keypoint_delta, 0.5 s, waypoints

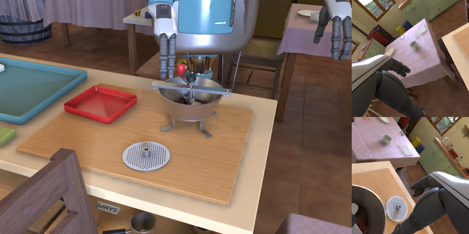R -15 302 752, -1 100 0, 6 0 -100, 96, tips 15 -12 123, 21 106 124, 4 106 125. L 386 267 797, -1 100 0, -6 0 100, 96, tips 15 12 123, 21 -106 124, 4 -106 125. Base. Camera 521, 1 52 86, 100 -2 0

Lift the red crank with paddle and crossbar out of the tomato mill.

R496500501501500499501500499t500500500 L495499501502500499502499499 B499497498
